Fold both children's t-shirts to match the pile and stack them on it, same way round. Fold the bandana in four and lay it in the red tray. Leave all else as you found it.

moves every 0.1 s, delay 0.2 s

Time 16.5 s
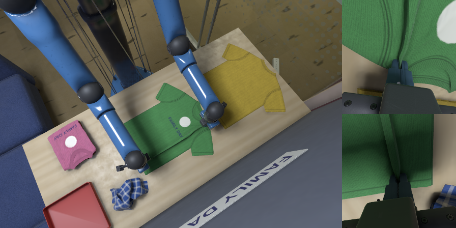C573 R459748260500600500552500415006e414674324 L540748310501600500448501586004e502674379

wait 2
R499505501
L500505500
hold
R499506501
L500504500
hold
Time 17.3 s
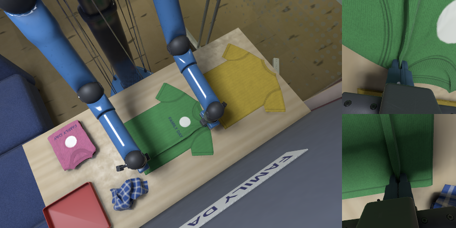C573 R459748260500600500552500415006e414674324 L540748310501600500448501586004e502674378

hold
hold
R499505501
L500505500
R499506501
hold
L500504500
hold
hold
hold
R499505501
L500505500
hold
R499506501 L500504501
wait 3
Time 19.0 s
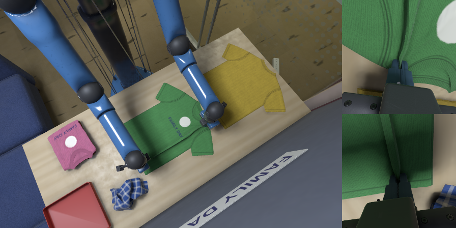C573 R459748260500600500552500415006e414674324 L540748310501600499448501586004e502674379

hold
R499505501
hold
hold
hold
R499506501
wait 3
R499505501 L500503500
R498503501 L500502501501500501500
R498501501500500500500 L500500501
R499499501 L501497501500499500500
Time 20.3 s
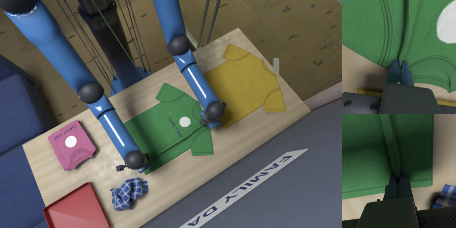C573 R459748260500600500552500415006e414674324 L540748310500600500448501586004e502674379

R499495501498500499500 L501494500498499499500
R499491501497500498500 L500491500497500498500
R499488500496500498500 L499488501496500498500
R500485499496500498500 L500485500496500497500
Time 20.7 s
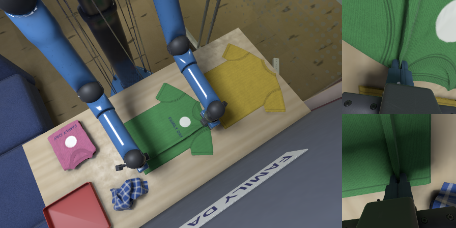C573 R458746260501600498552498415005e413675326 L540746310501600498448502585004e501675380

R501482500496500497500 L501482499496500497500
R501479499495500497500 L501479499496500497500
R500477499495500497500 L501477499495500497500
R501474498496500497500 L501474499495500497500
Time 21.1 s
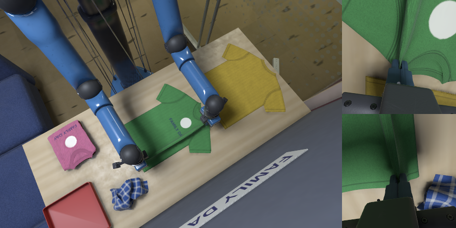C573 R458738260505600492552490415005e410678330 L540738310505600492448509585004e499678384

R501472498496500497500 L501471499495500497500
R501470498495500497500 L501470498495500497500
R501470498495500497500 L501470497495500497500
R502470498495500497500 L501470497495500497500
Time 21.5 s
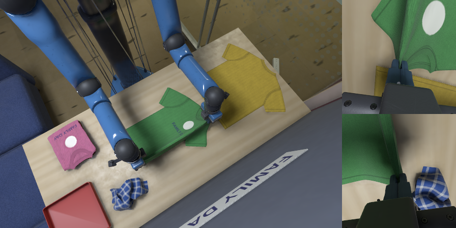C573 R459728259509599486551483416005e408680333 L541727309509599485448517584004e497680387

R502471497494500497500 L502471498495500497500
R502472497494500497500 L502472498495500497500
R501473497495500497500 L502474497495500496500
R502475496495500497500 L503475496494500496500
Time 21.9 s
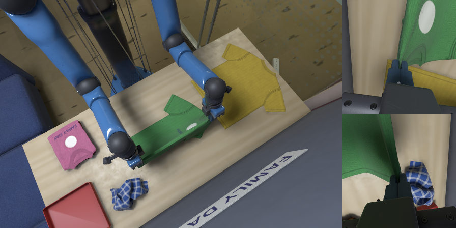C573 R459712258515596476550472418005e408681335 L541712308514596477450527582004e496681388

R503476495495500497500 L503476495494500497500
R504476494495500497500 L504476494495500497500
R504477493495500497500 L505477493495500497500
R505477492494500497500 L505477492494500496500
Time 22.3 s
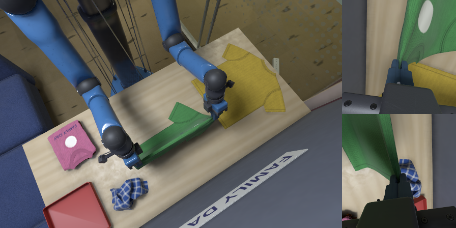C573 R461701256519593469548464420005e408680334 L542700306519593469451536579004e497680388

R506477491494500497500 L506477491494500496500
R506478490495500496500 L506478490495500497500
R506479489495500496500 L506479489495500497500
R507480489495500497500 L507479489495500497500
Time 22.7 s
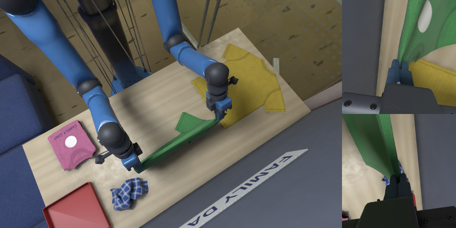C573 R463690252523589461546455424005e410679332 L545690302523589461453545576004e498679386

R507481489495500497500 L507480489495500497500
R507481489495500497500 L507481489495500497500
R507481488495500497500 L507482488495500497500
R507483488496500498500 L507483488495500497500
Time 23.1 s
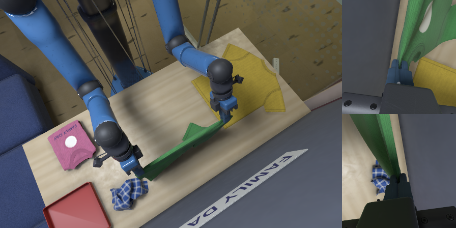C573 R466682248527585455544448427005e412677329 L547682298527586456455552573004e500677382

R507484489496500498500 L507484489495500497500
R507485489496500497500 L507485489496500497500
R507486489496500497500 L507486489496500497500
R506487490496500498500 L506487490496500498500
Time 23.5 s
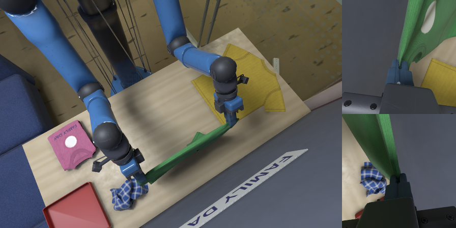C573 R469673242531581449542441431005e414674325 L551673292531580449458559569004e502674378

R505488491496500498495 L506489491497500498500
R505489491497500498500 L506489491497500498500
R505492492497500499500 L505491492497500498500
R504493493498500499500 L504492494497500498500
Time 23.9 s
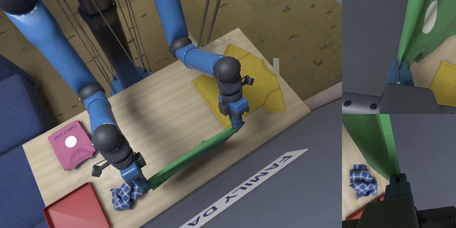C573 R472667238534576445540436435005e416672322 L554667287533577445460564566004e504672375

R502495497499500499500 L502495497
hold
hold
R500501500
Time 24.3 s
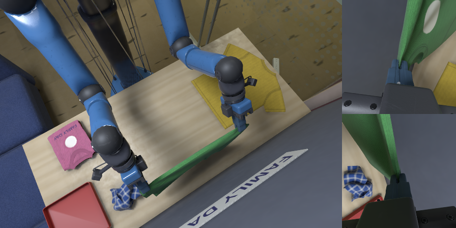C573 R473665235535575443539434436004e417670320 L555664285535574443461567564004e504670374

L500501500
hold
hold
hold
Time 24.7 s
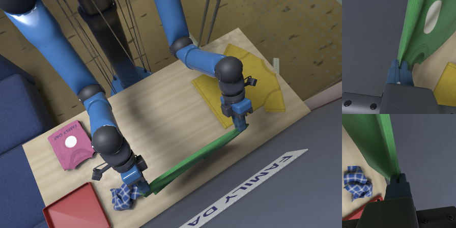C573 R473665235535575443539434436004e417670320 L555664285535574443461567564004e504670374

hold
hold
hold
R499501501
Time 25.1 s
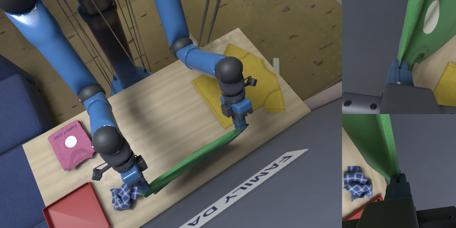C573 R473665235535575443539434436004e417670320 L555664285535574443461567564004e504670374

hold
hold
hold
hold
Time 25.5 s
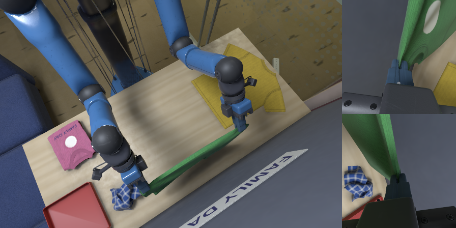C573 R473665235535575443539434436004e417670321 L555664285535574443461567564004e504670374

hold
hold
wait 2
R499497501 L499497502
R499494502499500500500 L499494503
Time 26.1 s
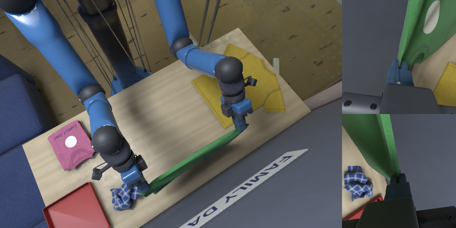C573 R473665235535575443539434436004e417670321 L555664285535574443461567564004e504670374

R498492503 L498494504
R498493504 L497494504
R497495505 L497496505
R496497506499500500500 L497498506
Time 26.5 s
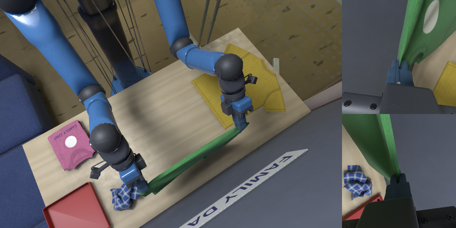C573 R473662236535574443539433437004e417670320 L555662286535574443461567564004e505670373

R495501507 L496501508
R495504508 L494503509
R494506510 L493506511
R492509512 L492510512
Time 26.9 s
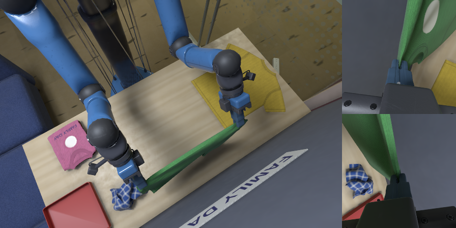C573 R471661239535574442539433437004e417671322 L553661288535574443461567564004e504671374

R491512514 L492512513
R491513514 L492513514
R492513514 L492513514
R492513513 L492513513
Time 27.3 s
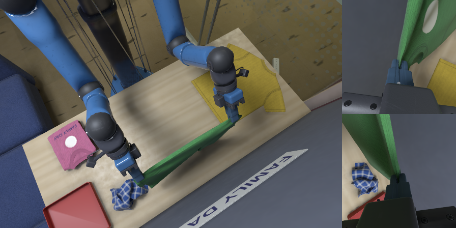C573 R468666244535574442539433437004e414675326 L550666294535574443461567564004e501675379

R492514513 L492514513
R491515513 L491515514
R491515514 L491515514
R491515514 L491515514
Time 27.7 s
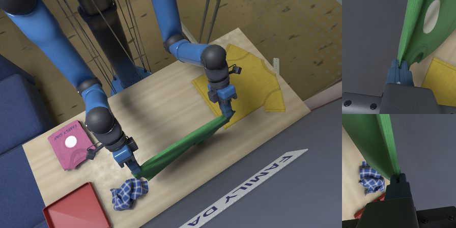C573 R464671250535574442539433437004e409680333 L546671300535574443461567564004e497679386

R491516514 L491516514
R491517515 L491517515
R491518515 L491518515
R491518515 L491518515
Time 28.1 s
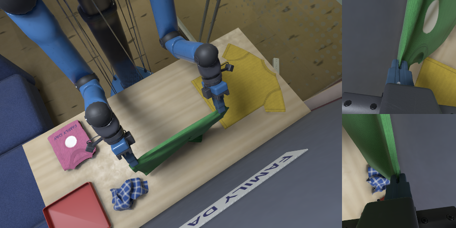C573 R460678257535574442539433437004e404684340 L542678306535574443461567564004e493684394

R491520515 L491519515
R490520515 L491520515
R490520515 L491520515
R491520515 L491520515
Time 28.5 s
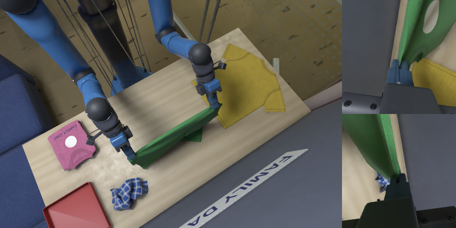C573 R456686263535574442539433437004e398687350 L538686313535574443461567564004e487687404

R491521515 L491521515
R491522515 L490521515
R491522515 L490522515
R490521515 L491522516
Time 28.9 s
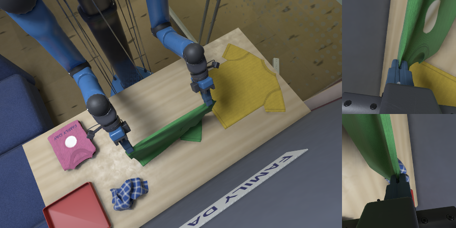C573 R453694269535574442539433437004e391689359 L535694319535574443461567564004e482689415

R490521515 L491522516
R491522515 L491521515
R491522515 L491522514
R491522515 L491522514
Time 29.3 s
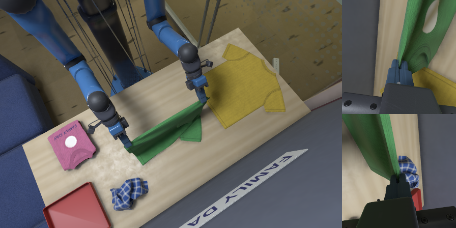C573 R448704277535574442539433437004e384690369 L530705327535574443461567564004e476690425

R491522514 L491521515
R491521514 L491521515
R491520514 L492521514
R491520513 L492520513
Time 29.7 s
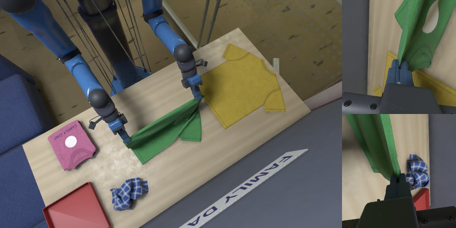C573 R444714283535574442539433437004e377689377 L526714333535574443461567564004e471689435

R492520513 L492520513
R492519513 L492520513
R492518513 L492518513
R492518513 L492517513
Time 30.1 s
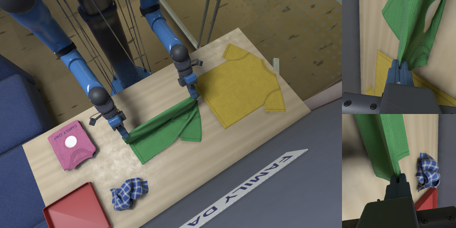C573 R441722289535574442539433437004e371687384 L522723339535574443461567564004e467687443

R492518512 L492517512
R493516512 L493517512
R493515511 L493516512
R493515511 L493515511
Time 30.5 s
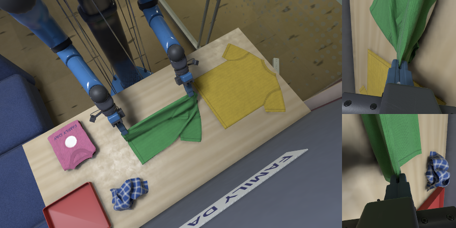C573 R437730294535574442539433437004e367685390 L519730344535574443461567564004e465685449

R494514510 L494513510
R494514510 L494513510
R494513510 L494513510
R494511509 L494512510
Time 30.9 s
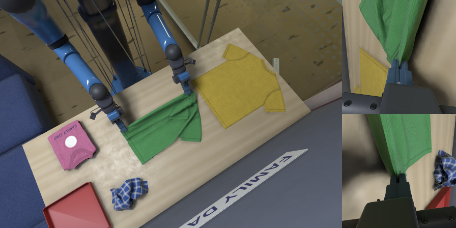C573 R434736299535574442539433437004e363683393 L516736349535574443461567564004e463683454

R494511508 L495511508
R495510508 L495511508
R495509508 L495509508
R496508508 L496507507
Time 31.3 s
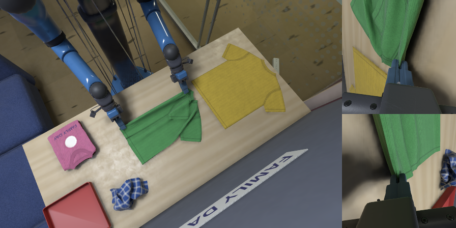C573 R432741303534574442539433437004e360681395 L514741353535574443461567564004e462681458

R496506507 L496506507
R495505507 L496505508
R495504508 L495504508
R496503507 L496504507
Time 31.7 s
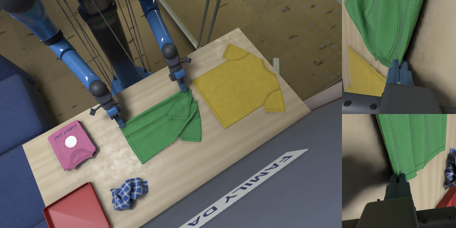C573 R430744306535574442539433437004e357680397 L512744356535574443461567564004e461680461

R496503506 L496503506
R496503506 L496502506
hold
L500501501
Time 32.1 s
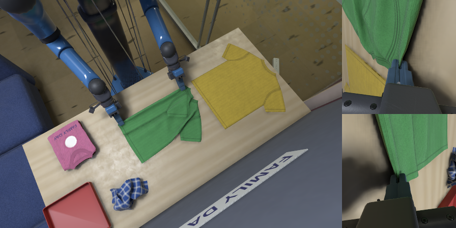C573 R428745309535574442539433437004e355678398 L510745359535574443461567564004e460678464

hold
hold
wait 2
R499501502 L499501502
R498501503 L498501504
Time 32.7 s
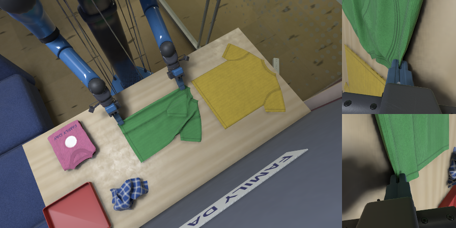C573 R428745310535574442539433437004e354678399 L510745360535574443461567564004e460678464

R497501504 L497501505
R496501505 L497501506
R496501506 L496501507
R496501507501500499500 L496501507
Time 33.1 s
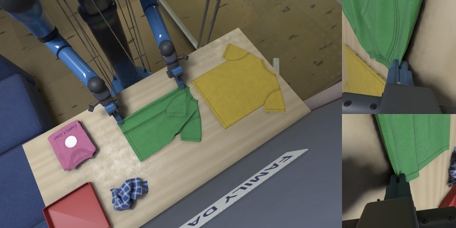C573 R427745311535574442539433437004e353677399 L509745362535574443461567564004e460677466

R496501506 L496501507
R497501505500500500500 L497501507
R497501505 L497501506
R497501504 L498501504500499499500
